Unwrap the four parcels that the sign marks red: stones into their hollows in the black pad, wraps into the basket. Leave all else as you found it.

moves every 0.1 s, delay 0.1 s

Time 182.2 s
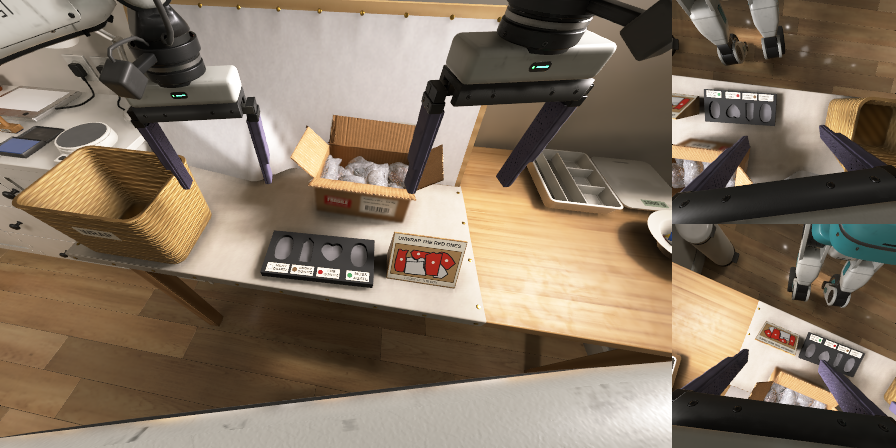C553 R542565316500600500401500489128e610509286 L451578331500600500401500489128e395523282 E494553

hold
E491499
E468496
E436492
E403487
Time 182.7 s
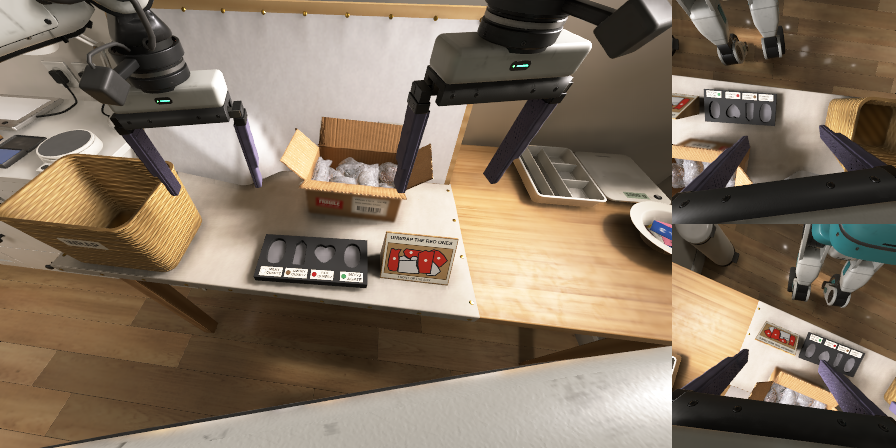C552 R536565319500600500402500482128e605510294 L444578327500600500402500482128e391523274 E490552

E378484
E363482
E363482
E376483
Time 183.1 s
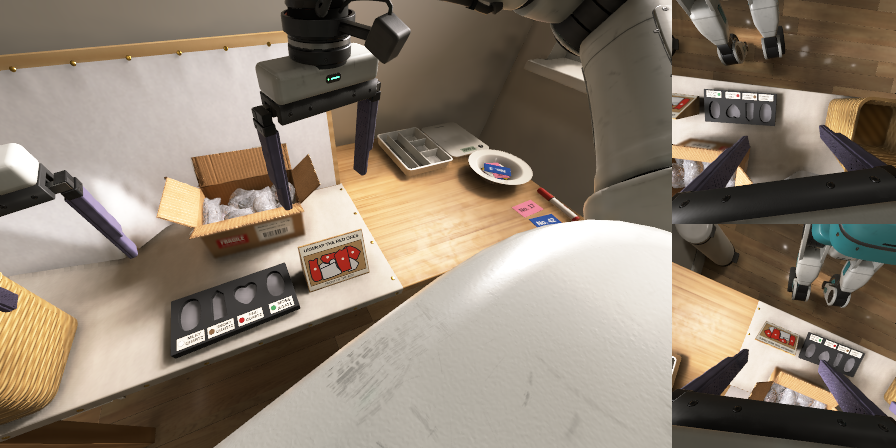C548 R487566325500600500424500435128e560511338 L403580285500600500424500435128e384524213 E460548

E401487
E436491
hold
hold
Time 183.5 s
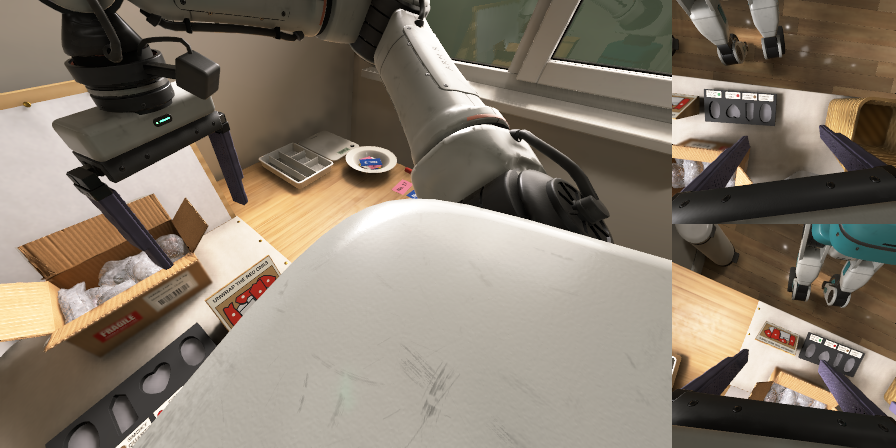C545 R450567311500600500457500410128e511512352 L389581242500600500456500410128e401525168 E436545

hold
hold
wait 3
B500500498
B500500493
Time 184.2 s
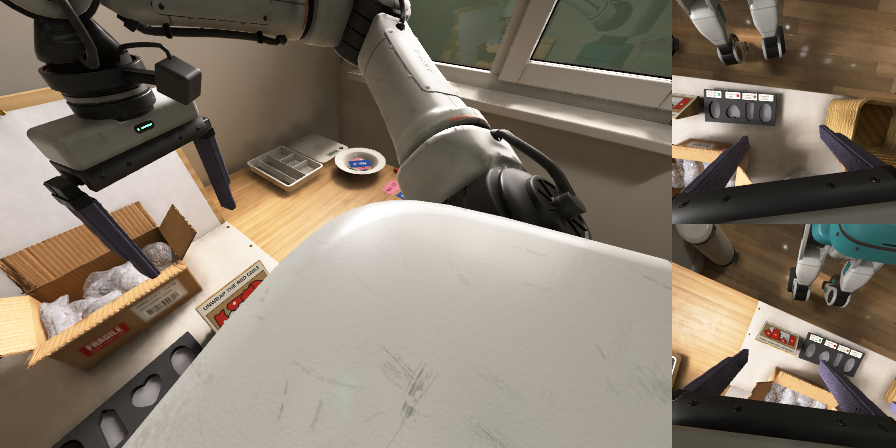C545 R448567310500600500459500409128e508512353 L389581239500600500459500409128e402525166 E435545

B500500487
B500500480
B500500474
L500500501 B500500468
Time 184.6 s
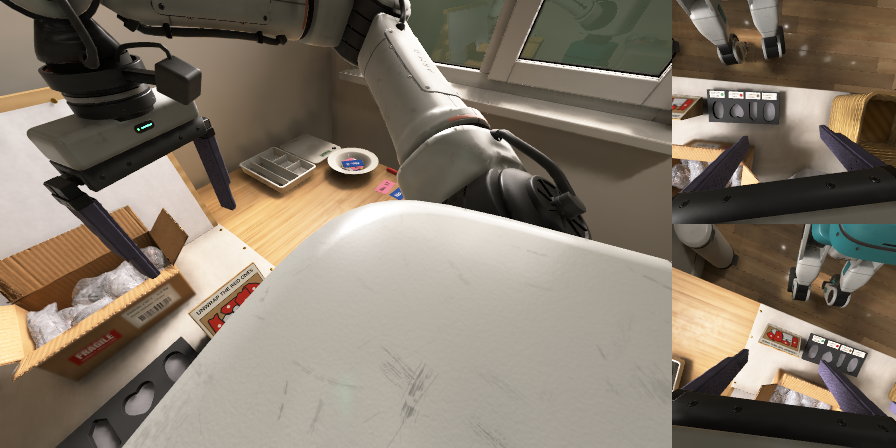C545 R448567310500600500459500409128e508512353 L389581239500600500459500409128e402525166 E435545

B500500463
R501500501 B500500457
B500500451
B500500446
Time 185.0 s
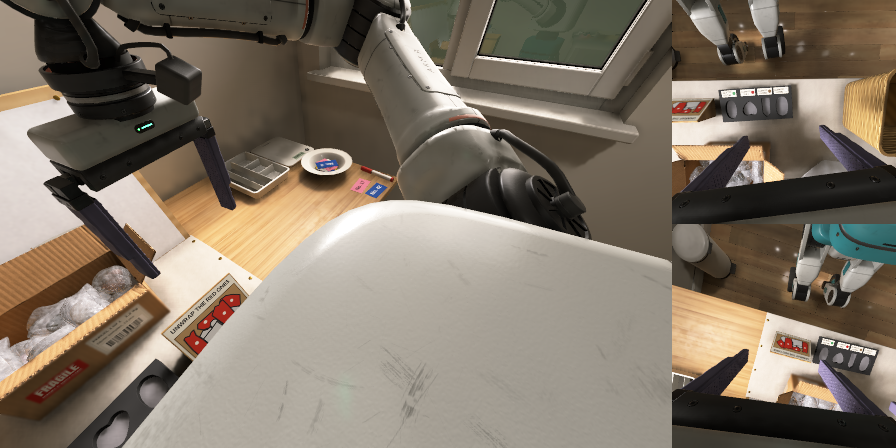C545 R448567310500600500459500409128e509512353 L389581239500600500459500409128e402525166 E435545

B500500442
B500500438
L500500501 B500500434
B500500430
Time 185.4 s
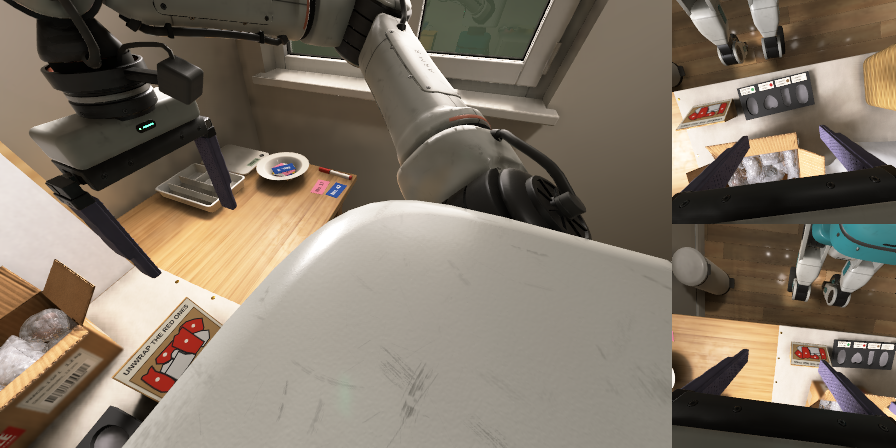C545 R448567310500600500459500409128e509512353 L389581239500600500459500409128e402525166 E435545

B500500426
B500500424
R501500500 B500500422
B500500419
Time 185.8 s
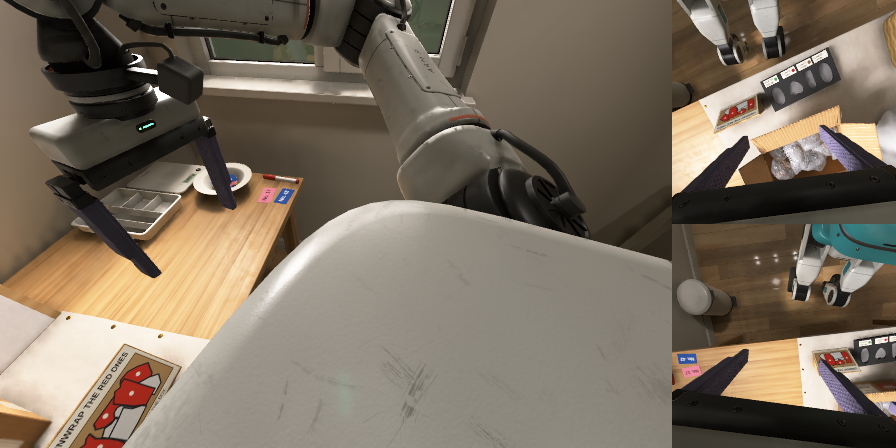C545 R448567310500600500459500409128e509512353 L389581239500600500459500409128e402525166 E435545

B500500418
B500500417
B500500417
B500500417
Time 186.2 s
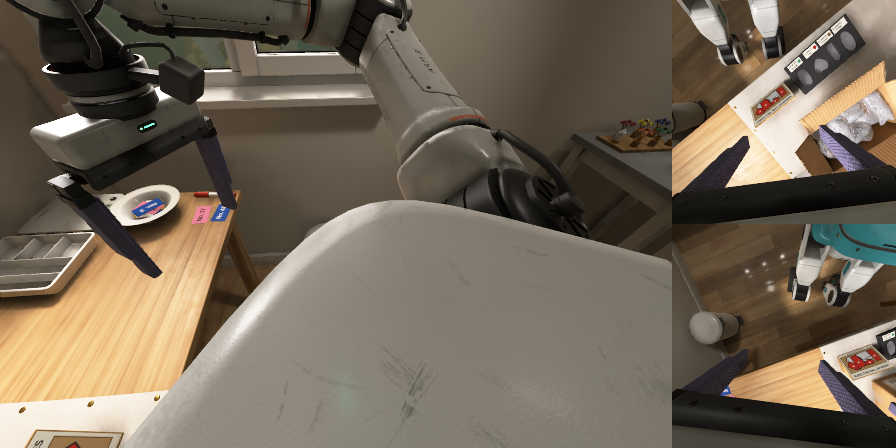C545 R448567310500600500459500409128e509512353 L389581239500600500459500409128e402525166 E435545

B500500417
B500500418
B500500419
B500500421
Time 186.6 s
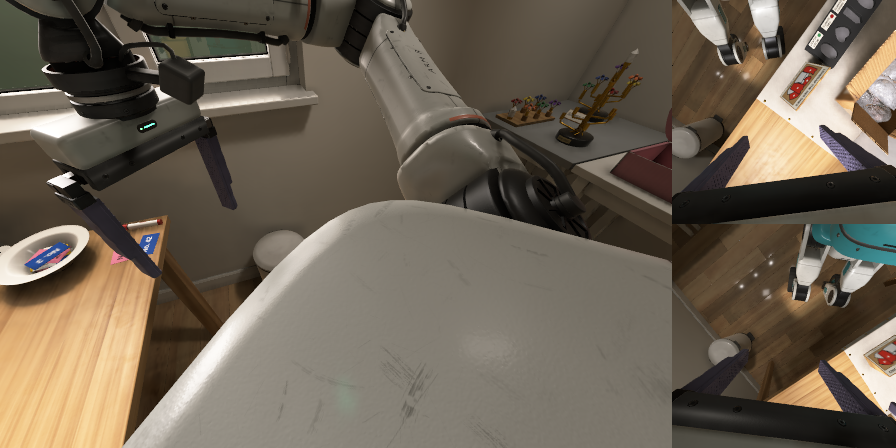C545 R448567310500600500459500409128e509512353 L389581239500600500459500409128e402525166 E435545

B500500424
B500500427
B500500430
B500500433
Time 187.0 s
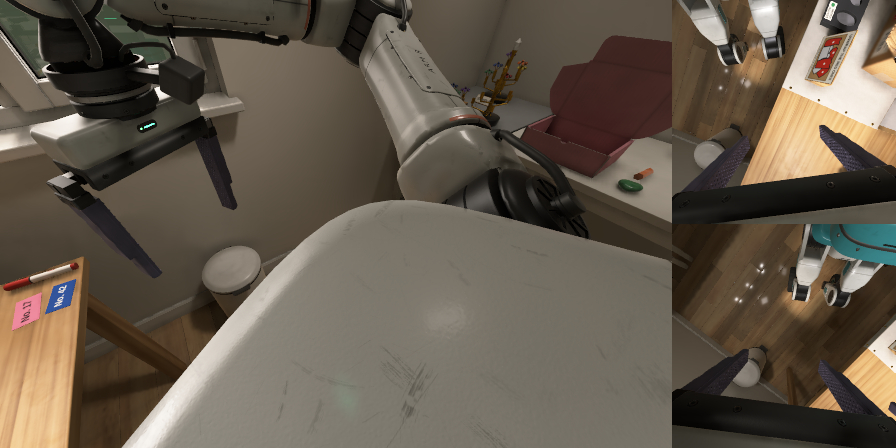C545 R448567310500600500459500409128e509512353 L389581239500600500459500409128e402525166 E435545

B500500437
B500500441
B500500446
R499500500 B500500452
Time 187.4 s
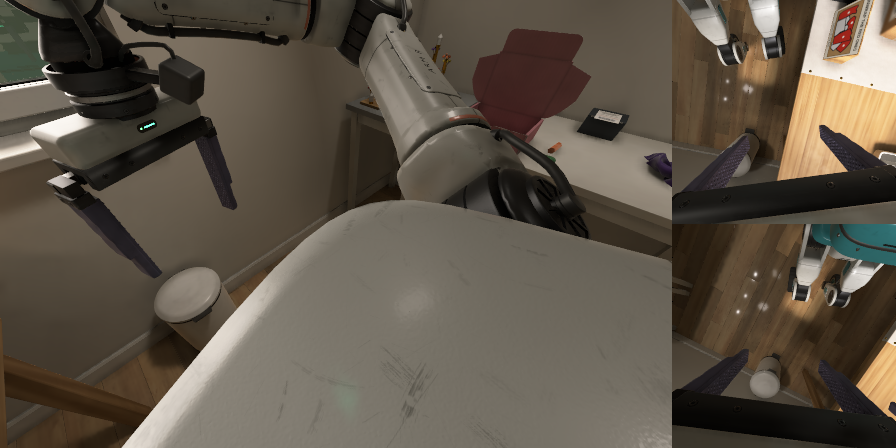C545 R448567310500600500459500409128e509512353 L389581239500600500459500409128e402525166 E435545

B500500457
L500500499 B500500462
B500500468
R500500499 B500500474
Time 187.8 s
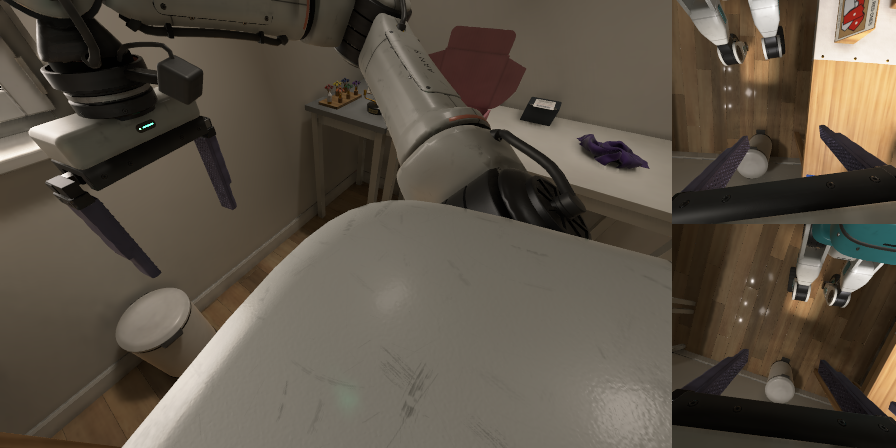C545 R448567310500600500459500409128e509512353 L389581239500600500459500409128e402525166 E435545

B500500480
B500500486
L500500499 B500500493
B503500498
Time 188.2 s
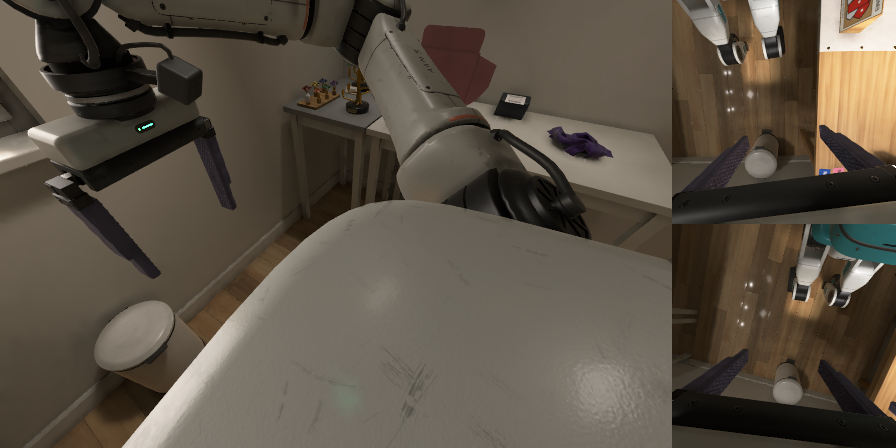C545 R448567310500600500459500409128e508512353 L389581239500600500459500409128e402525166 E435545

B512500500
B525500501
B539500501
B550500501
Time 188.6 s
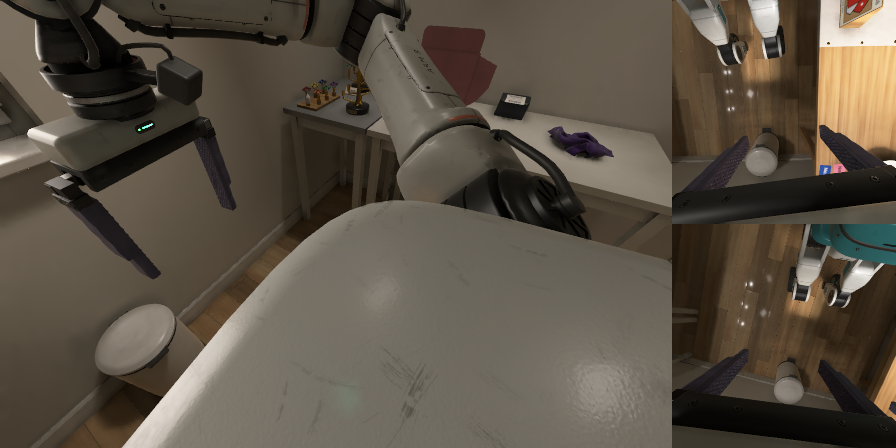C545 R448567310500600501459500409128e508512353 L388581239500600500459500409128e402526166 E435545

B556500501
B559500501
B558500501
B554500501
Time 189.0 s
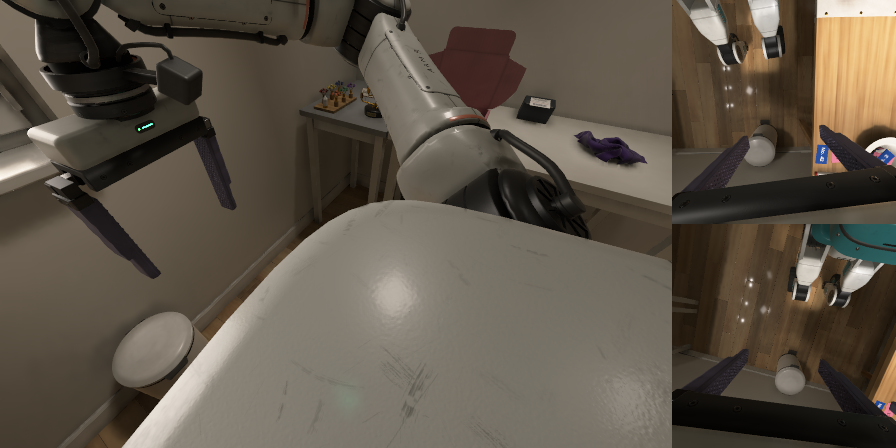C545 R448567310500600500459500409128e508512353 L389581239500600500459500409128e402525166 E435545

B546500501
B536500500
B522500500
R501499499 B508500501
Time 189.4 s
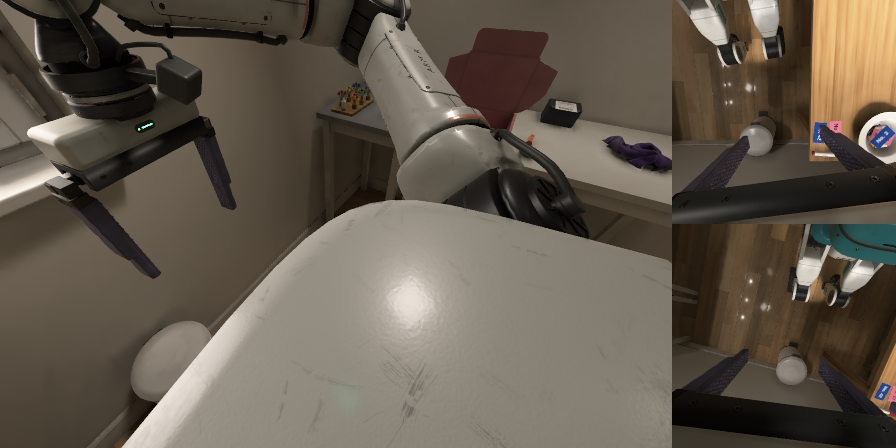C545 R448567310500600500459500409128e509512352 L389581239500600500459500409128e403525166 E435545

B500500505
B499500513
B500500522
R498501500 L499501499 B500500532
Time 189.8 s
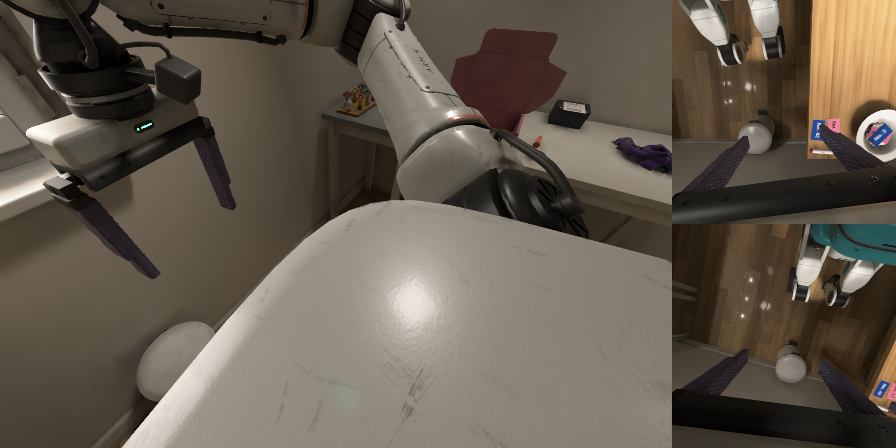C545 R448567310500600500459500409128e508512353 L389581239500600500459500409128e402525166 E435545

B500500540
B501500548
B501500555
R499500500 L499500500 B500500562
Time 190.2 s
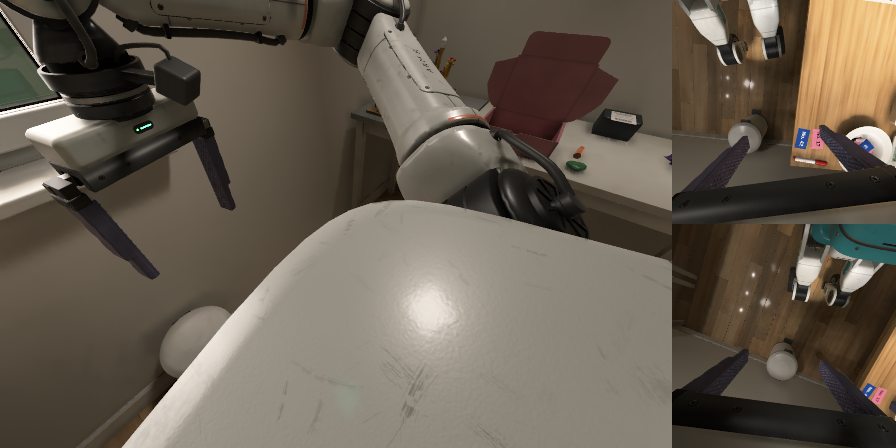C545 R448567310500600500459500409128e508512352 L389581238500600500459500409128e402525165 E435545

B500500567
L500499499 B500500571
L500500499 B500500575
B500500578
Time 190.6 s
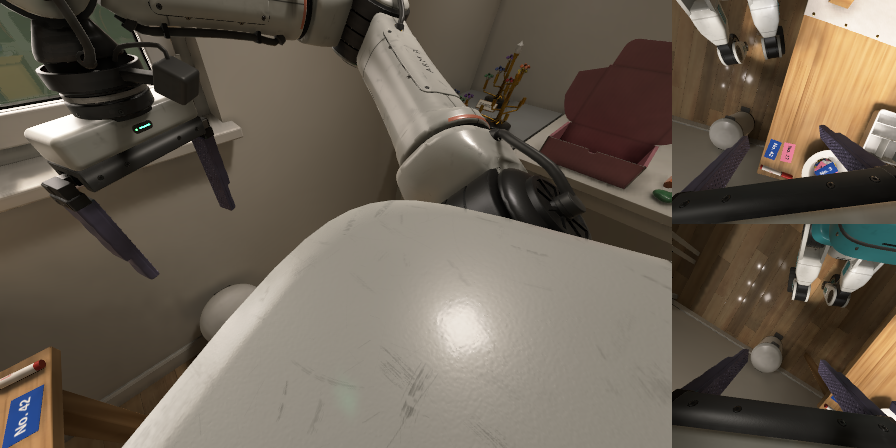C545 R448567310500600500459500409128e508512352 L389581238500600500459500409128e402525165 E435545

R500500499 B500500580
B500500580
B500500579
B500500577
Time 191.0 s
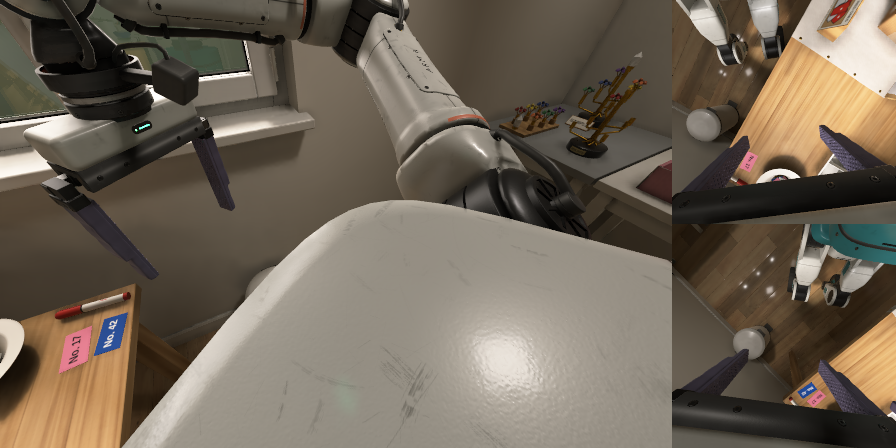C545 R448567309500600500459500409128e508512352 L389581238500600500459500409128e402525165 E435545

B500500574
B500500570
B500500565
B500500559
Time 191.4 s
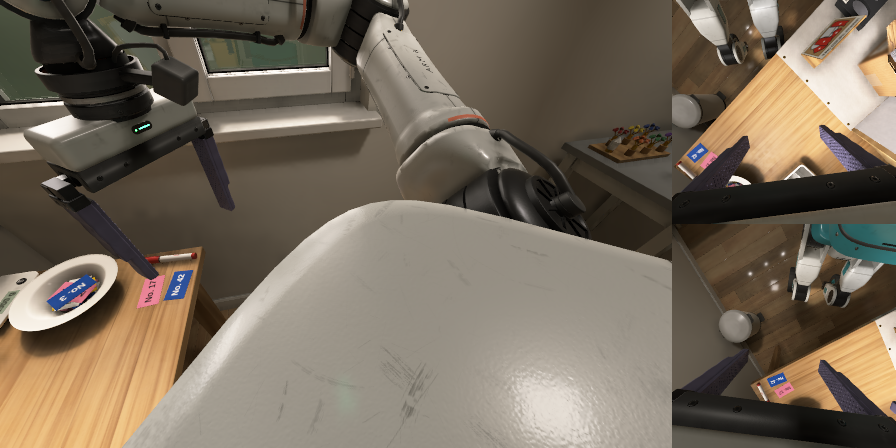C545 R448567309500600500459501409128e508512352 L389581238500600500459500409128e402526165 E435545

L500500501 B500500552
B500500545
R501500501 B500500537
B500500528
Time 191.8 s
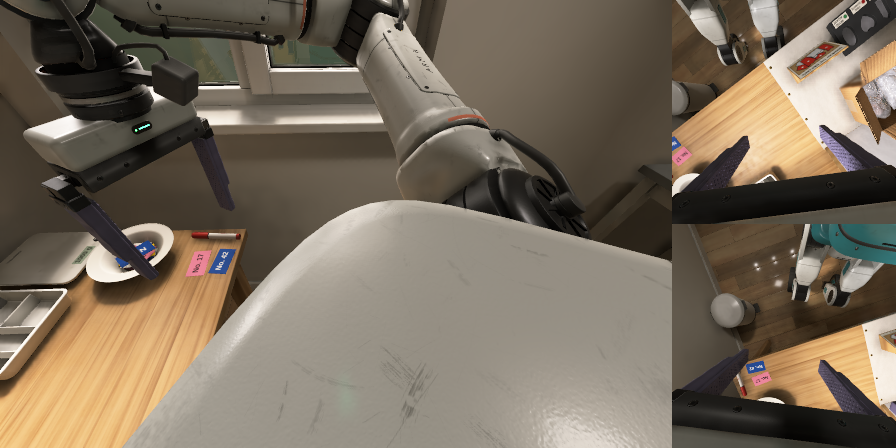C545 R448567309500600500459501409128e508512352 L389581238500600500459500409128e402526165 E435545

B500500519
L500500501 B500500510
hold
R501500501
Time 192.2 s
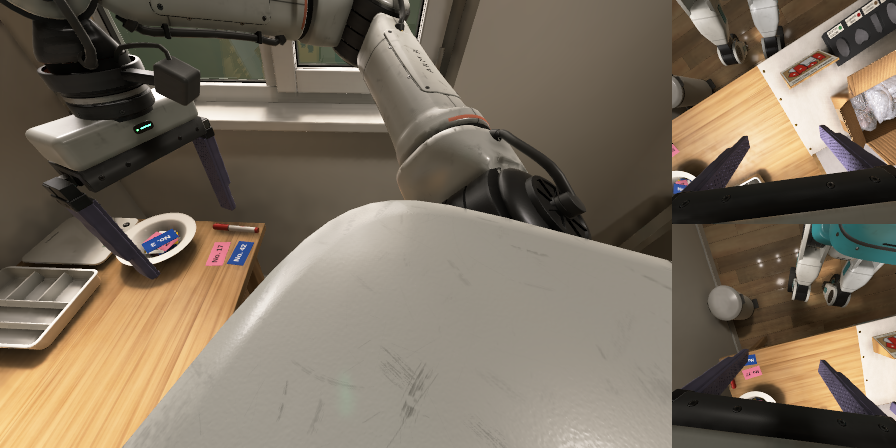C545 R448567310500600501459501409128e508512353 L389581238500600500459500409128e402526166 E435545

hold
hold
hold
E506501
E526501
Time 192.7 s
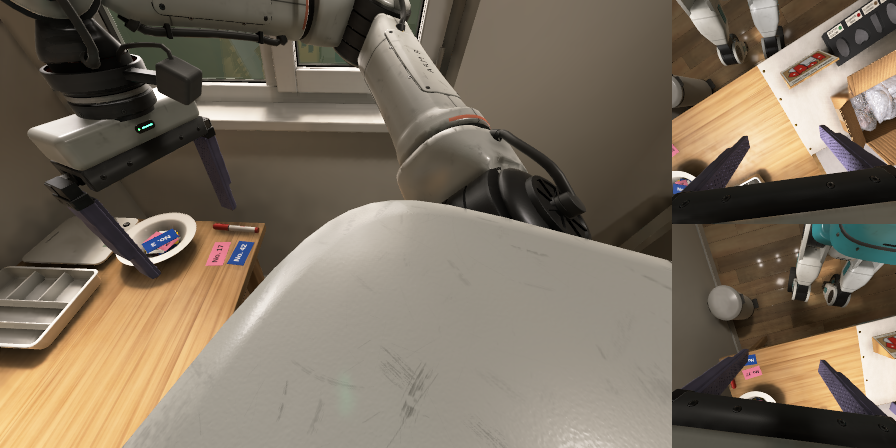C545 R448567310500600500459500409128e508512353 L388581238500600500459500409128e402526166 E435545

E554502
E586503
E615505
E637505
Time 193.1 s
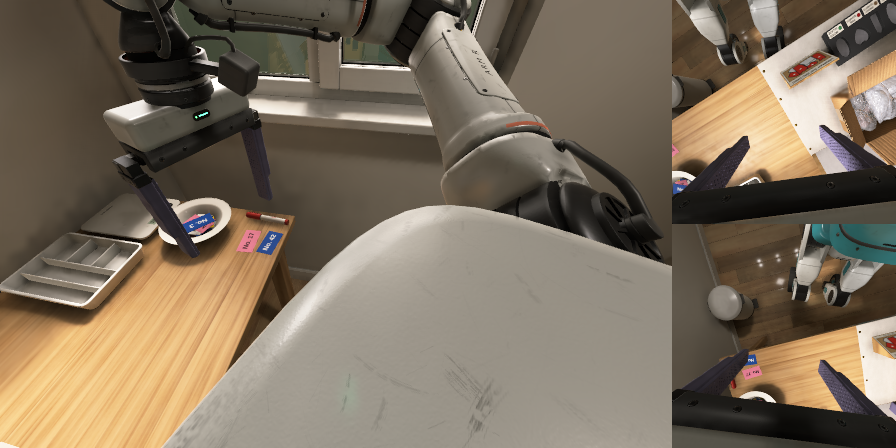C545 R464567318500600500442500418128e532512349 L392581260500600500442500419128e392525185 E446545

E650506
E654506
E648506
E632505
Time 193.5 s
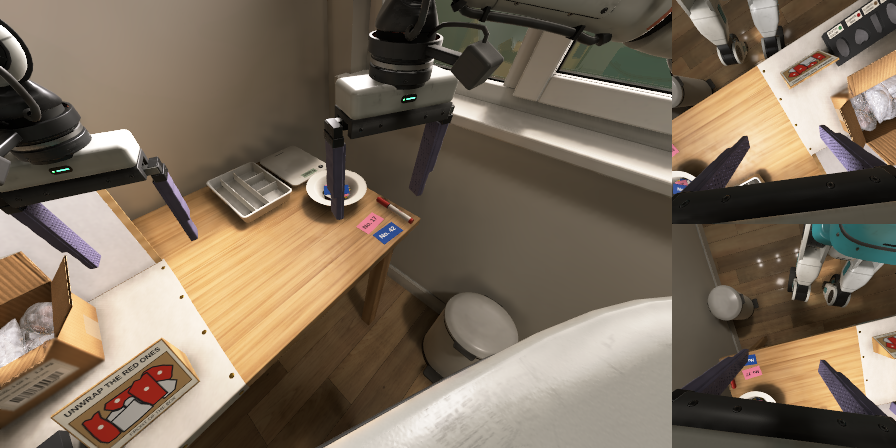C547 R523567322500600500405500468128e595512307 L430580317500600500405500468128e386525257 E482547

E607504
E575503
E542501
hold
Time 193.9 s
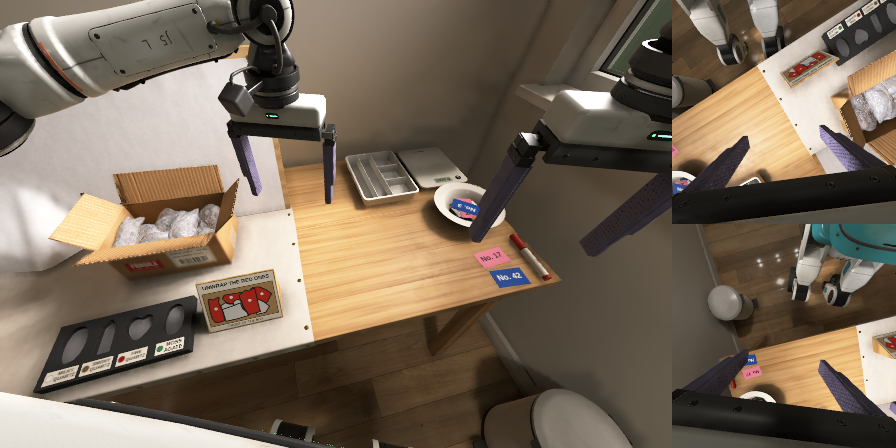C548 R565566299500600500402500518128e621511250 L482580340500600500402500518128e414524309 E511548

hold
hold
hold
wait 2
R500505503498510499460 L493500502500489500460
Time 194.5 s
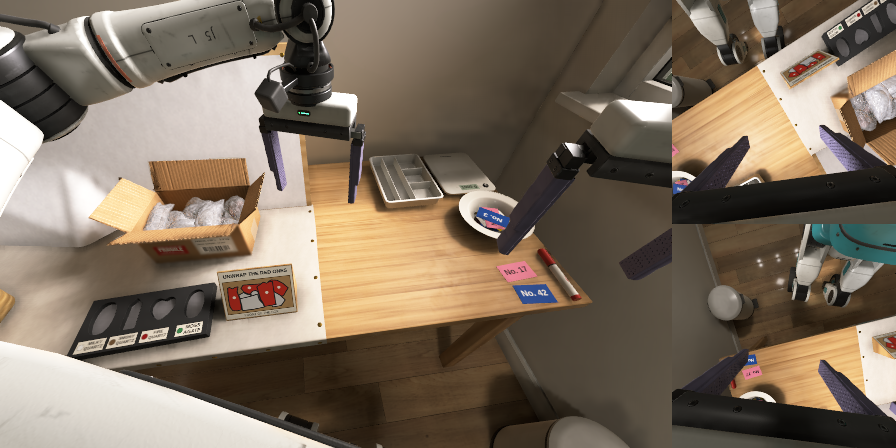C548 R569566294500600500403500525128e622511242 L489580340500600500403500525128e419524314 E515548

R499511506497520498460 L486500503500477500460
R498515508496526498460 L481500505500469500460
R498516508495530497500 L479500505500465500500
R498516509495532497500e490498515 L478500505500464500500
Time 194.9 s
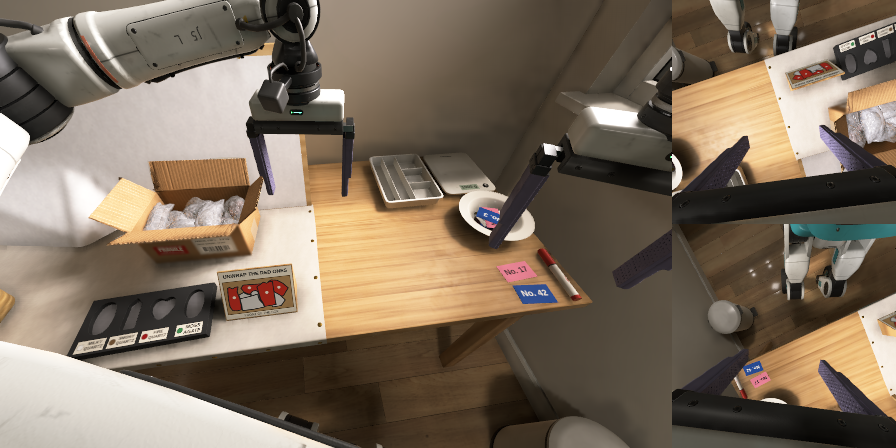C548 R569570296502600495413504548128e620511246 L484580342500600500400500495128e415524313 E515548

R498517509495533497460e491498513 L478500505500463500460
R498517509495532497460e492501513 L478500505500463500476
R498517509496532497460e492502513 L478500505500463500500
R497516509496532497460 L478501505499463500500
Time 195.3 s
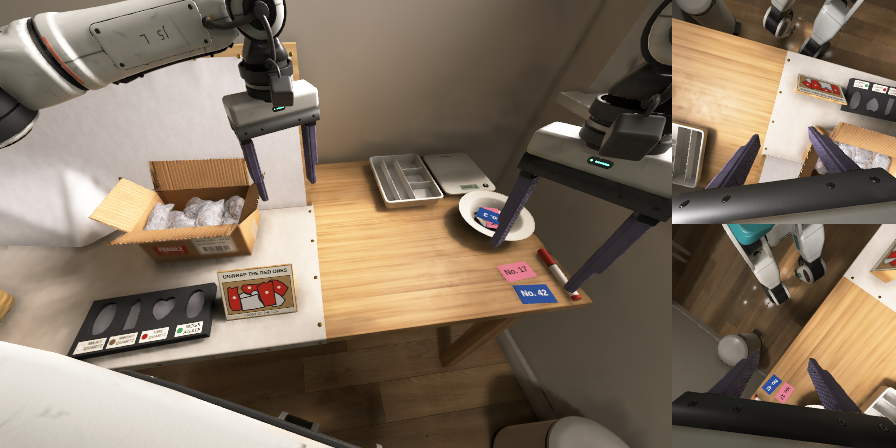C548 R568578300502599486447513583088e615511253 L474580344500600500418500442088e407525310 E515548

R497517509495532497460 L478500505499463500500
R497517509495532497478 L477500505500463500500
R497517509495532498500 L476501505500463500500
R496518509495532500500 L474502505500464501500e486498491
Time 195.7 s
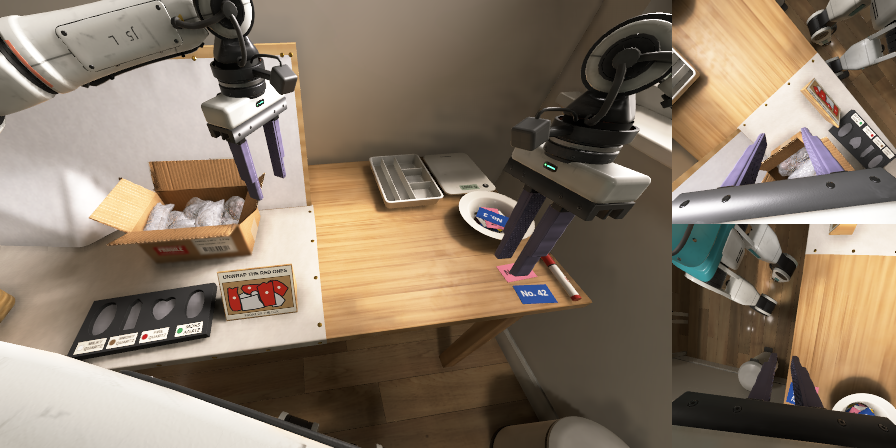C548 R567586304498598478493522597026e612513258 L464580346501600500463500407064e401525306 E515548

R495520510494531502500e497509507 L472502506500464501500
R494521511493530506500 L472502506500463500500
R492522512493530510500 L471503505500463500500
R492523512493530512500 L471503505500463500500
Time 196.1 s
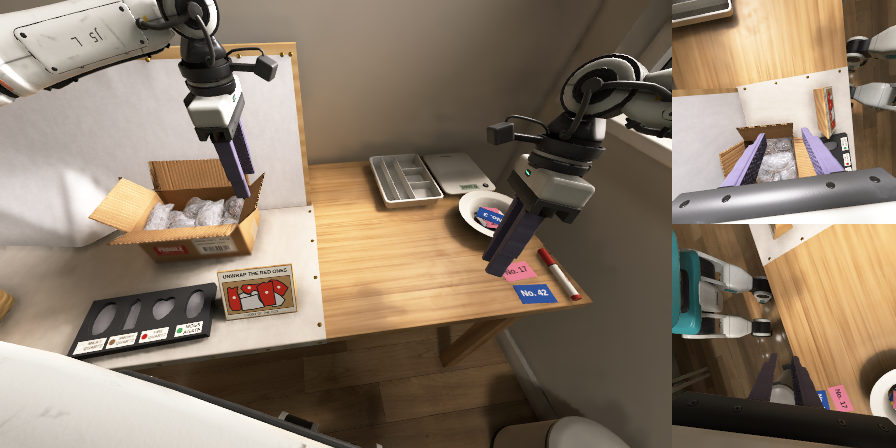C548 R564594309483595472538532587026e611518262 L452581348500600500518500402064e394525302 E515548

R493523513493529512500 L471503505500463500500
R493522513493529512500 L470503505500463501500
R493522513493530512500 L471503506500463501500
R494523514493530512500 L472504505500463500500
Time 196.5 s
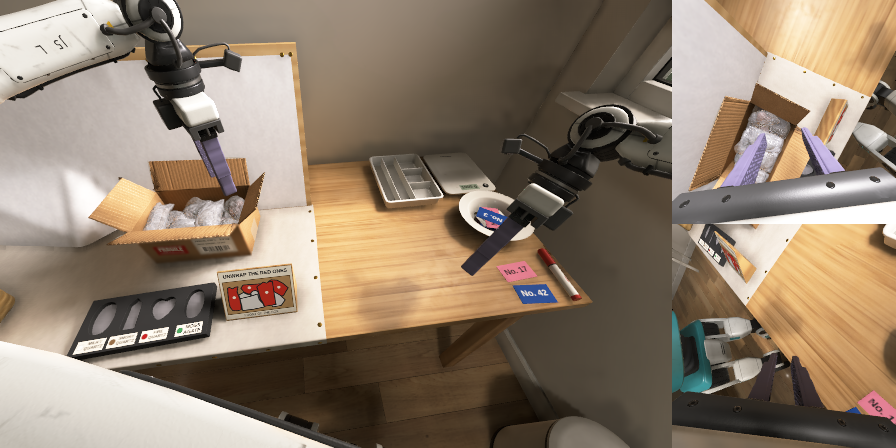C548 R561604314454586476564551558026e615529261 L439582350500600500568500427064e387527297 E515548

R494523515493529512500 L473506505500463500500e489500489
R494522516493529512500 L474513506500463500500
R495522515493529511500e509518486 L477519505500464500500
R497520513494526510500e508515487 L482525504500468501500
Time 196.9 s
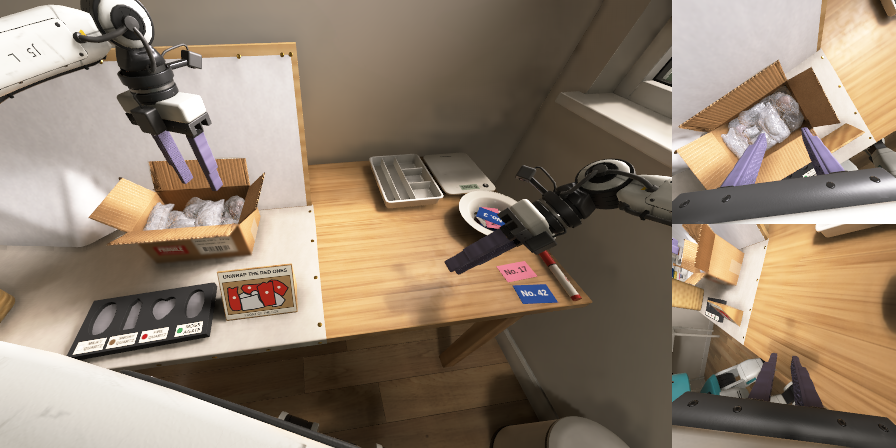C548 R558614320432573492571568519026e619540256 L427586353501600500597499476064e383528292 E515548

R497515511495521508500 L488525504500474501500
R499509507497512505500 L494516502500485500500
hold
hold
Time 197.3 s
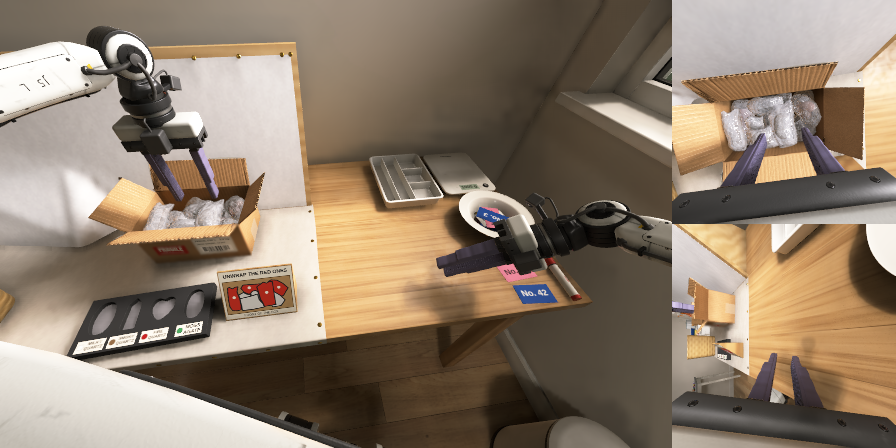C548 R557621325424564509564577492026e621545252 L421595354500600499599500514064e381531291 E515548

hold
hold
hold
L500510499
L500521498
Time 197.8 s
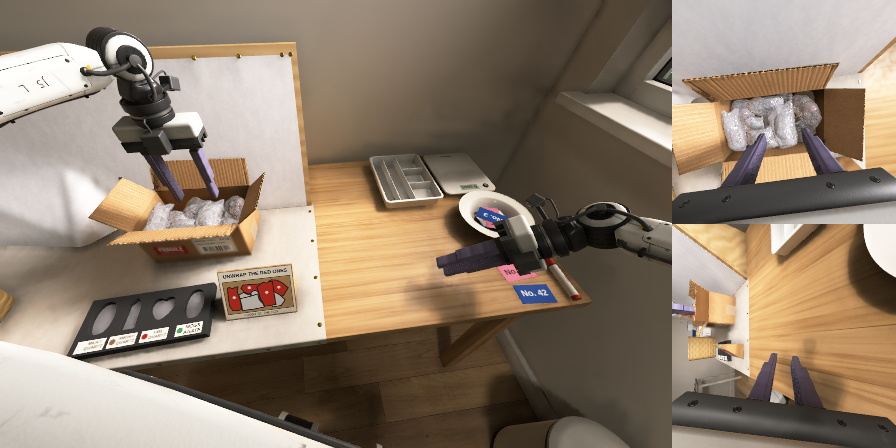C548 R557621325424564509564577492026e621546252 L421595354500600500599500514064e381531291 E515548

L499529497
L499532498
L499528499
L500521499
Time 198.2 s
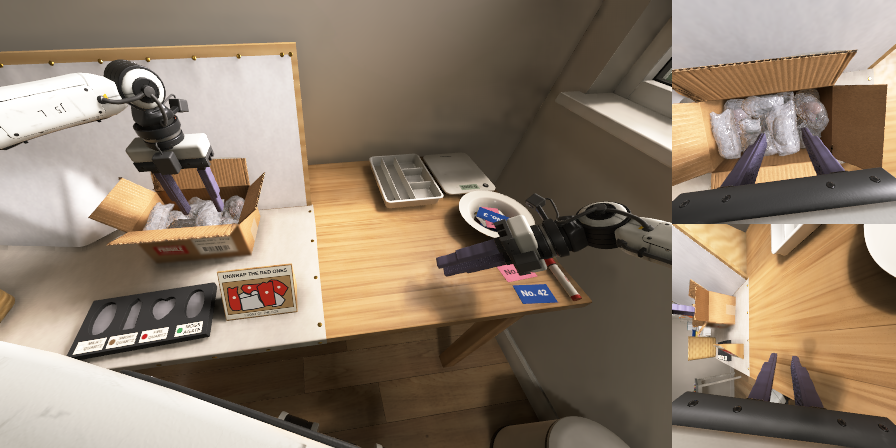C548 R557621325424564509564577492026e621546252 L421607353500600500599500514064e380534290 E515548

L500515500
L500512500
L500509500
hold
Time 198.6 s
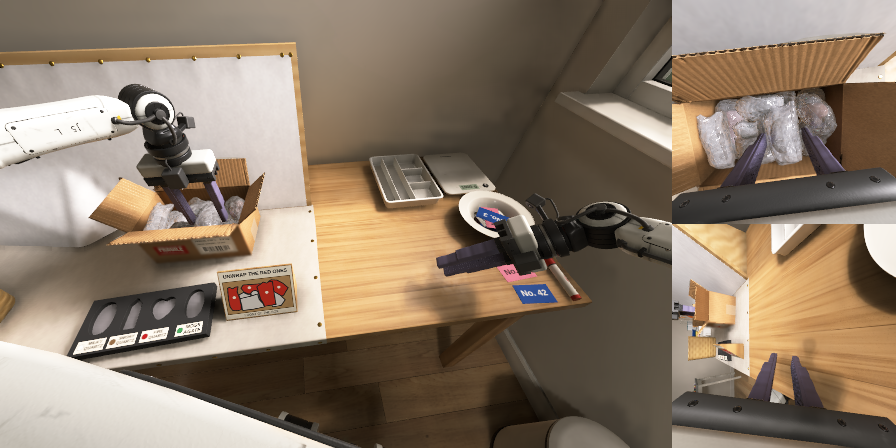C548 R557621325424564509564577492026e621546252 L420613353500600500599500514064e380536291 E515548

hold
hold
hold
hold
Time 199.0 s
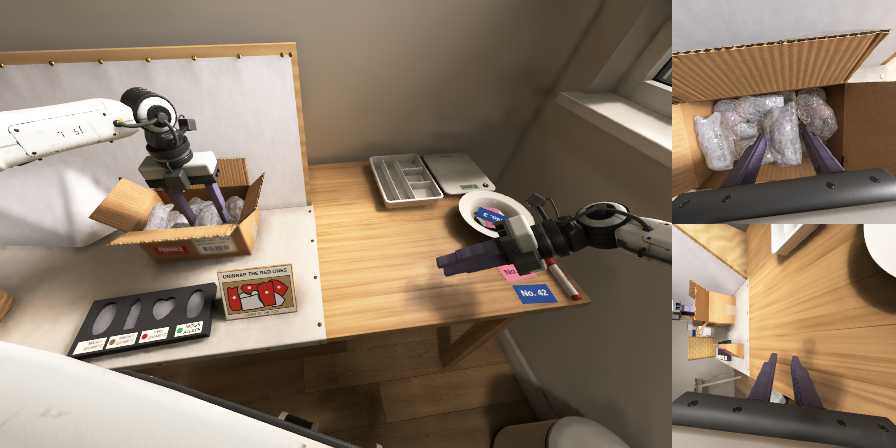C548 R557621325424564509564577492026e621546252 L421614353500600500599500514064e380537291 E515548

L500502499500500500497
hold
L499501500500500500497
L499501500500500500497
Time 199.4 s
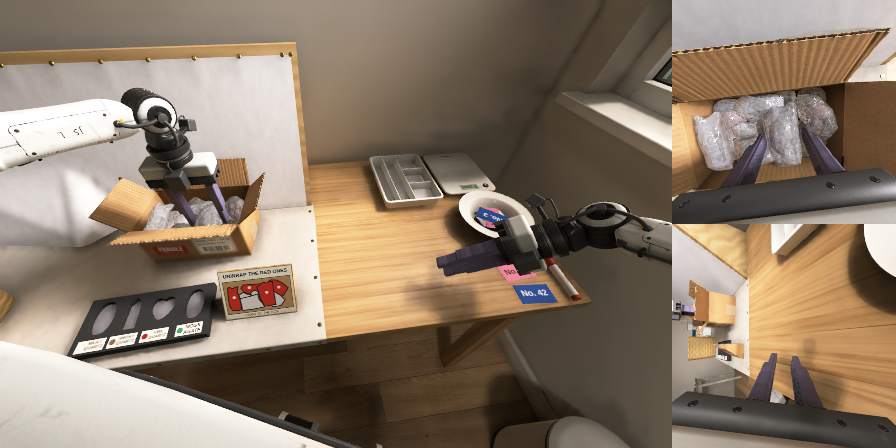C548 R557621325424564509564577492026e621546252 L421614353500600500599500514061e380537291 E515548

hold
L500501500500500500497
hold
L500501500500500500497
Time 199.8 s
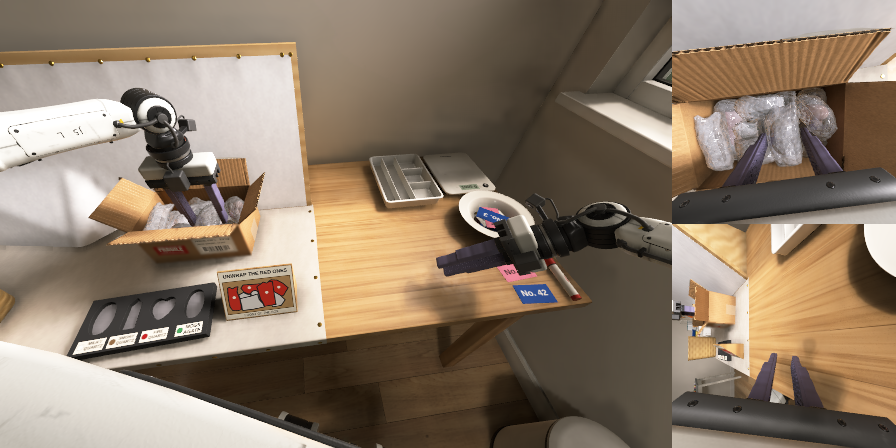C548 R557621325424564509564577492026e621546252 L420614353500600500599500514059e380537291 E515548

hold
L500501499500500500497
hold
L500501500500500500497
